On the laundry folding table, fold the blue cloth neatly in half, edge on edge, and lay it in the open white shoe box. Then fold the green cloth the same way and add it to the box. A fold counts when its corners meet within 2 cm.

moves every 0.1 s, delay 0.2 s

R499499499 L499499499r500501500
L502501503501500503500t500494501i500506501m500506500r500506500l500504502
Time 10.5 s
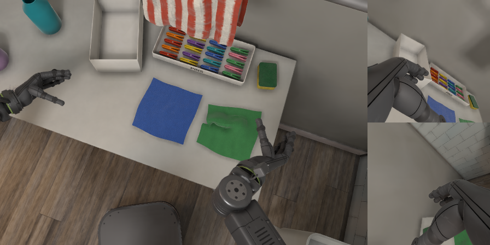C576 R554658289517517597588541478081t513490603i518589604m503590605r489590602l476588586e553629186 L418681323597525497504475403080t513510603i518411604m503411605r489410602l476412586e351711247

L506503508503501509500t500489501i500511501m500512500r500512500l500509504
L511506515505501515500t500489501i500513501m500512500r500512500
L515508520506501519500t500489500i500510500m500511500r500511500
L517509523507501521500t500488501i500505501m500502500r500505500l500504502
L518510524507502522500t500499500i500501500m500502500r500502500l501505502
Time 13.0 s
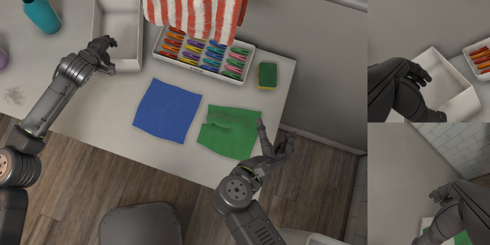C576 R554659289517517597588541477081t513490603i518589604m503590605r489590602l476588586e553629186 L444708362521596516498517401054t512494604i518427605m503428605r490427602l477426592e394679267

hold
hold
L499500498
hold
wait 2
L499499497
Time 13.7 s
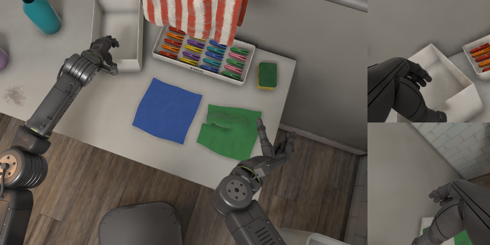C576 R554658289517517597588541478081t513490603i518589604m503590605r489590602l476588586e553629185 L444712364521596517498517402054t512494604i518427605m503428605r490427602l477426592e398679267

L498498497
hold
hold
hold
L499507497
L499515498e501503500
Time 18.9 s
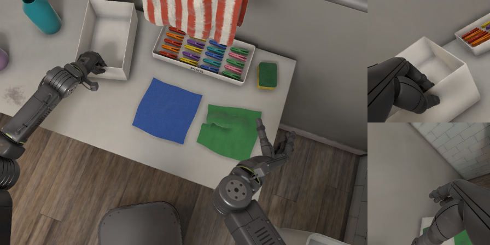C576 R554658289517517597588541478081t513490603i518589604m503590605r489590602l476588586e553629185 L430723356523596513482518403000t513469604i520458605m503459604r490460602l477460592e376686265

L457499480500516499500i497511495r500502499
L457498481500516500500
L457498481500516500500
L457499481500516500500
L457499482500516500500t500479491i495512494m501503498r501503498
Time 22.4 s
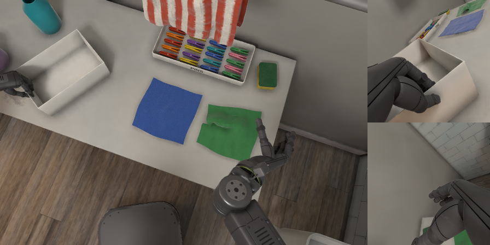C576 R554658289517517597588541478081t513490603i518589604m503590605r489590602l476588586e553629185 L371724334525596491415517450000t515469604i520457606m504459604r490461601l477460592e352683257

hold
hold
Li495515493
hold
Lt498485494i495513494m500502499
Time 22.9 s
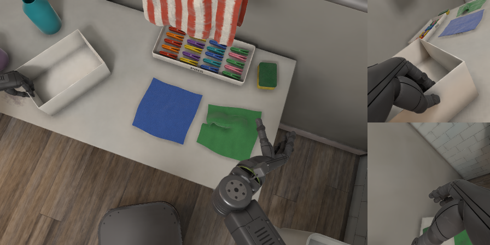C576 R554658289517517597588541478081t513490603i518589604m503590605r489590602l476588586e553629185 L371724334525596491415517450000t515468604i522457606m504459604r490461601l477460592e352683257

Lt500495499i500504499m500501500r500501500
Lt501501500i504500500m500500499r500500499
L500500498t501502500i504499500m500499500r500499500l500498500
Lt500502500i502498501m500498500r500498500l500497500
Lt500502499m500497500r500497500l500497500
L500499498t499505500i500494500m500493501r500493500l500494500
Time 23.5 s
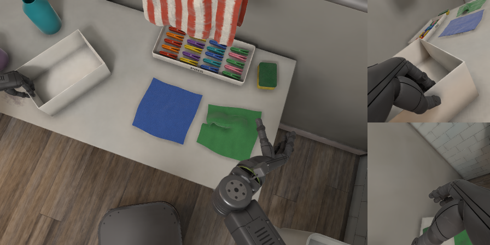C576 R554658289517517597588541478081t513490603i518589604m503590605r489590602l476588586e553629185 L371724334525596491415517450001t515471605i522456606m504458604r490460601l477459591e352683257

Lt499510500i499487499m500488501r500488501l500485501
Lt498514501i499484500m500484501r500485501l499482500
Lt499512500i497485499m500486500r500483501l499485500
Lt499506500m500490500l501491500
Li497497499l500494500
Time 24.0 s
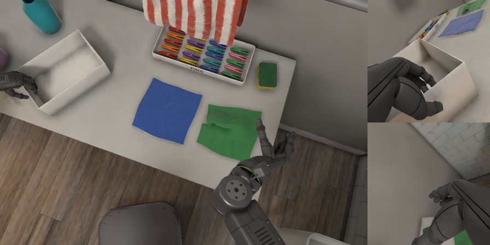C576 R554658289517517597588541478081t513490603i518589604m503590605r489590602l476588586e553629185 L371724334525596491415518450026t513482605i521442606m504443605r490446602l477443592e352683256

Lt500499500r500497500
Lt500499500i499500500
hold
Ll500499500
L500498498
L500491498
L500483498
L500475498
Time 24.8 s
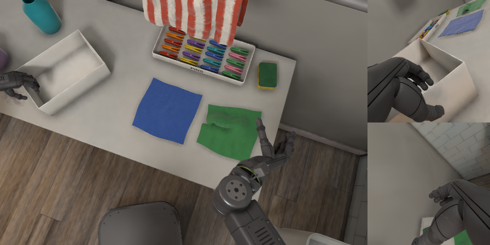C576 R554658289517517597588541478081t513490603i518589604m503590605r489590602l476588586e553629185 L371724334525596491415518450036t513485605i518436605m504436605r490436602l477434592e352683256

Re500500502 L500469498e499480501
Re500500502 L500466499e501474501
L501465499e503470502
L500468498e503472503
L500472498e504476501
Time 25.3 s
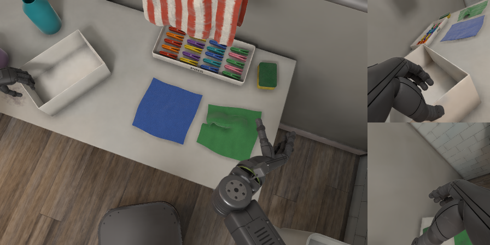C576 R553658289517517597588541478081t513490603i518589604m503590605r489590602l476588586e553629185 L371715334525596491415517451036t513485605i518436605m504436605r490436602l477434592e351678256

L499482498e504484501
hold
hold
L500498498
hold
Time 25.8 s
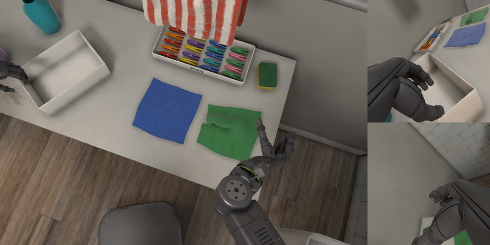C576 R554658289517517597588541478081t513490603i518589604m503590605r489590602l476588586e553629185 L371706334525596491415517450036t513485605i518436605m504436605r490436602l477434592e351669256

L500499498
Lt500501500i500499501m500501500
Lt500506501i499493502m500508497r500505498l500501500
Lt500515501i497484501m500521483r500517489l502513497
Lt500522499i496479498m501526466r502530470l505529485
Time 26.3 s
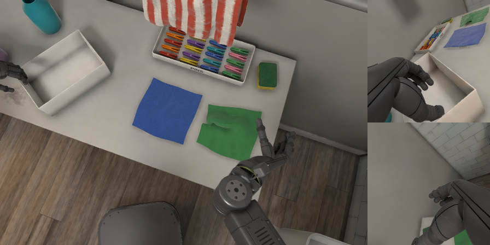C576 R554658289517517597588541478081t513490603i518589604m503590605r489590602l476588586e553629185 L371705334525596491415518450036t513485605i518435606m504437605r490436602l477434592e351669256

Lt500520498i496482497m502518466r502524462l506532466
Lm501506477r502513465l504519465
Lm500502491l502506475
Lm500501495r500500492
Lm500500496l500500498
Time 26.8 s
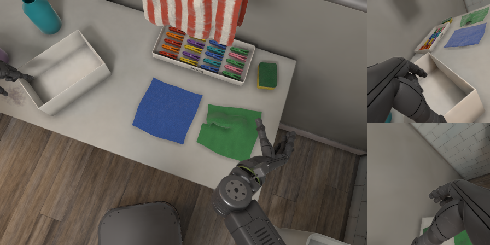C576 R554658289517517597588541478081t513490603i518589604m503590605r489590602l476588586e553629185 L371705334525596491415518450059t513509604i513411604m505463567r492467560l482468558e351669256

Rm500499500 Ll500500498
Ri498500500m500487500r500493501l500499501
Ri497500500m500460488r500468497l501483506
Ri496500500m501453471r501447476l505456499 Ll500500499
Ri497500500m502463460r502453458l506447476 Ll500500499
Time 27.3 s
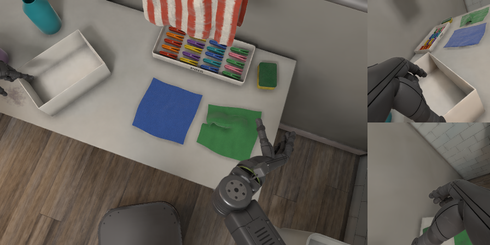C576 R554658289517517597588541478081t513490603i517589604m503582605r489586603l476587586e553629185 L371705334525596491415518450061t513510603i513411604m505463563r492466556l482468552e351669256

Ri498500500m502483468r502475461l504463460
Rr500495476
Rr500500490 Ll500499499
Rm500500498r500500495l500501495
R499500499r501500498
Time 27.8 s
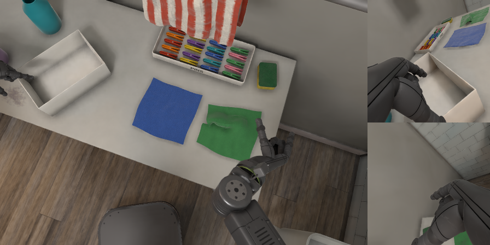C576 R554658289517517597588541478061t513490603i513589604m505537564r491534559l482532553e553629185 L371705334525596491415518450061t513510603i513411604m505463563r492466556l482468551e351669256

R497504500500499504500r501500499
R492512503499498510500r500500499e503503505
R486521506498496518500e506505508
R477530509497494527500e508507511
R466537511497493537500e511510514
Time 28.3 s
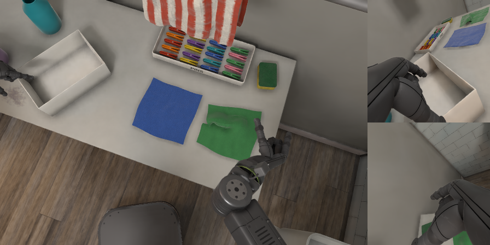C576 R552660290515518597586546478061t513489603i513589604m505537562r492534556l482533551e554630186 L371705334525596491415518450061t513510603i513411604m505463563r492466556l482467550e351669256

R455542512496493547500e513513516
R442541512496493556500e514516519
R431536511495494565500e516519521
R421526510494497574500e517523523
R416512510493501581500e518526526
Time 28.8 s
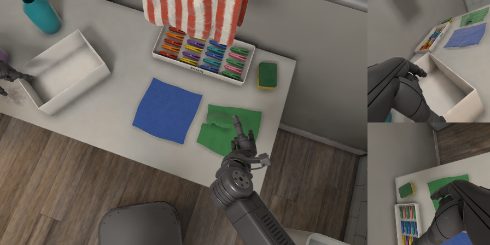C576 R536676295494524597549585482061t513489603i513589604m505537562r492534556l482533551e558634191 L371705334525596491415517450061t513510603i513411604m505463563r492466556l482467550e351669256

R417495511491506588500e518530527
R425478514489511593500e517534529
R439463520485516596500e517537529
R458455527481522598500e515541531
R480454534476527598500e514544531
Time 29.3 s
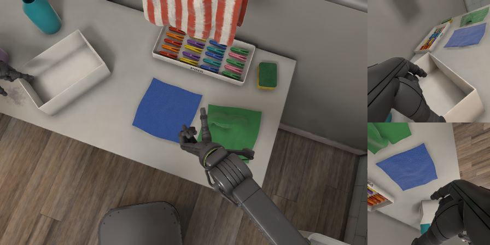C576 R504678300478513597442578476061t513489603i513589604m505537562r492534556l482533551e564643200 L371705334525596491415517450061t513510603i513411604m505463563r492466556l482467550e351669256

R502462540470531596500e512547530
R521478544465533593500e509545528
R534499546460535588500e506546528
R540521542456536582500e503544526
R539541535453536575500e501544524
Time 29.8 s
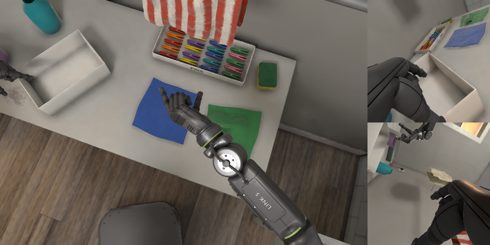C576 R500664315493529595410458506061t513489603i513589604m505537562r492534556l482533551e569658211 L371705334525596491415517450061t513510603i513411604m505463563r492466556l482467550e351669256

R533558524450534567500e499542521
R524568513449531559500
R513572501449527552500
R503570491452522544500
R496563484456518536500e495532512
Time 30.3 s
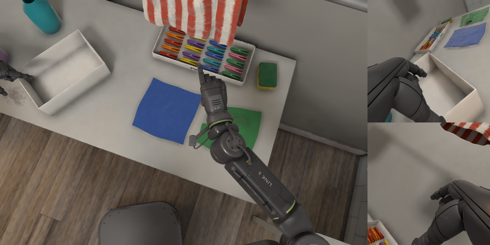C576 R513683326481572566494432573061t513489603i513589604m505537562r492534556l482533551e570673220 L371705334525596491415517450061t513510603i513411604m505463563r492466556l482467550e351669256

R491553481461514529500e495528511
R490542480467510523500e495525509
R490531482475507517500
R492520486483504511500
R496511491490503505500
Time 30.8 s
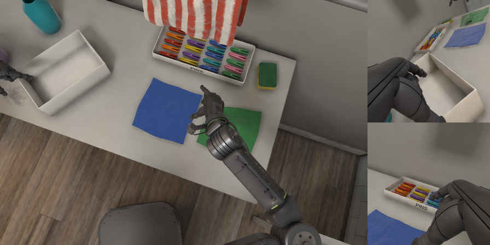C576 R511706320453584529534486593061t513489603i513589604m505537562r492534556l482533551e569684224 L371705334525596491415517450061t513510603i513411604m505463563r492466556l482467550e351669256

R498504495495501502500
hold
hold
hold
hold
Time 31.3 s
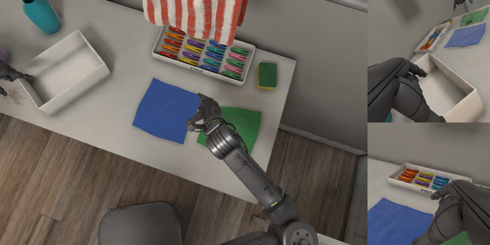C576 R509710317448583520537500593061t513489603i513589604m505537562r492534556l482533551e568687225 L371705334525596491415518450061t513510603i513411604m505463563r492466556l482467550e351669256

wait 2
R500499498
hold
R500499497
hold
R500499498
hold
Rt500501500i500499500 Lt500496501i500501500
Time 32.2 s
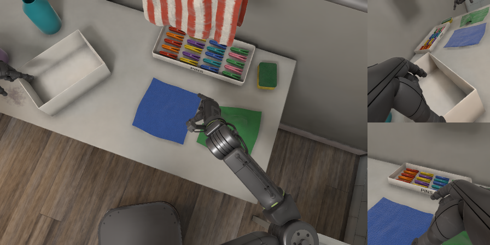C576 R509710316448583520537500593061t513489603i513589604m505537562r492534556l482533551e568686225 L371705334525596491415517450061t513510603i513411604m505463563r492466556l482467550e351669256

R500500499t500506501i500494501 L507500498499499499500t500489501i500506501
R499502499t500511501i500489501 L516500498498497499500t500484501i500511501
R499504499t500515501i500486501 L530501499496494498500t500489501i500513502
R499506499t500510501i500491501l501500499 L544501500495491497500t500488501i500516502m500500499r500500499l500500499
R499508498t500501500i500499500 L555502500493489496500t500498500i500503500m500501500l501500500e496503498
R499509499t500503500i500498500 L562502500493488495500t500499499i500501499e499507501
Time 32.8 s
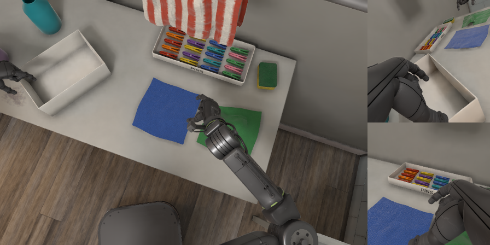C576 R509711317448583520537500593042t513502605i513576605m505537562r492534556l482533551e568687225 L377706334526596489417517447040t513496605i513423606m505463563r492466556l482467550e350668255

R498510499t500514499i500486499m500500499r500500499 L565501500492487495500l500500501e504509504
R498511499t500499500i499500500m500499500r500500499 L566501500492487495500t500489499i500510499m500500499l500500499e509507507
R498512499t500499500i500501500m500500501r500500501 L566501500492487495500t500501500i500501500l500501500e514500509
R498512499t500495500i500506500m500500501r500500501 L567502500492487495500m500499500
R499512499 L566502500492487495500m500500501r500500501l500500501
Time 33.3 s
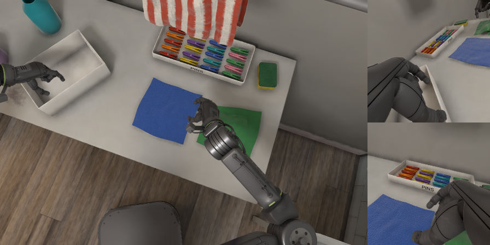C576 R508715317448583520537500593032t513509605i513569606m505536562r492534555l482533550e568688225 L402706334534593484428514432029t513489604i513431605m505464562r492466555l482467550e349670255

R498512499 L566502500492487495500t500503500
R498512499 L566502500492487495500e529492513
R498512499 L566502500492487495500e533490513
R498511499 L566503500492487495500e538489514
R498511499 L565503500492487495500
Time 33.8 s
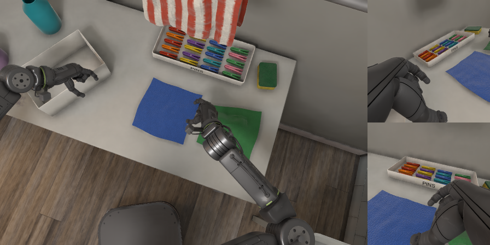C576 R508720317448583520537500593036t513506605i513573605m505537563r492533556l482533550e568690225 L428708334542588480442509419035t513494604i513428605m505464563r492467556l482467550e358668259

R498511499 L561505499492486495500
R498512499 L554509499491485494500
R498512499 L546514498493488495500
R497512499 L538519498496492497500
R497511499 L530526498
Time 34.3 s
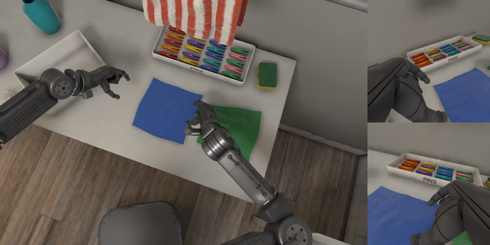C576 R507725317448583520537500593036t513506605i513573605m505537563r492533556l482533550e567692225 L453710334552582478459502409036t513494604i513428605m505464563r492466556l482467550e373664264

R497510499 L523530498
R498509499 L517535497e519520505
R498508499 L512537496e514521503
R498507499 L508535496e511521502
R499505499 L505531497e510520502
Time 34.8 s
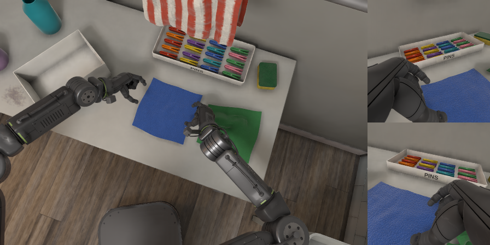C576 R507729317448583520537500593036t513506605i513573605m505537563r492533556l482533550e566695225 L465721334554581478463500407036t513494604i513428605m505464563r492466556l482467550e383669266

R499503499 L503522497
L501512498
hold
hold
hold
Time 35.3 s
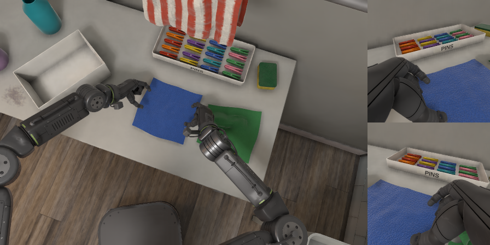C576 R506731317448583520537500593036t513506605i513573605m505537563r492533556l482533550e566696225 L467731333555581479463500407036t513494604i513428605m505464563r492466556l482467550e386675267

hold
hold
hold
L498499499
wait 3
R499507499 L498506499
R498515500 L498514500
R497522501501501500500 L498522501
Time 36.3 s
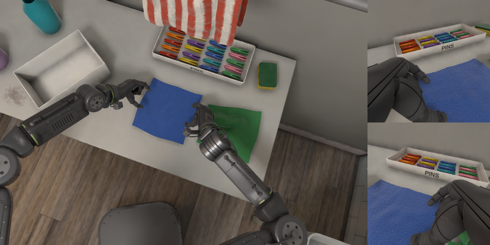C576 R506731317448583520537500593036t513506605i513573605m505537563r492533556l482533550e566697225 L466731333554581479463500407036t513494604i513428605m505464563r492466556l482467550e386675267

R497525501 L498525501499500499500
R497523500 L499522500
R498519499 L499519499
R499514499 L499514498500500500500
R499510498 L499511498
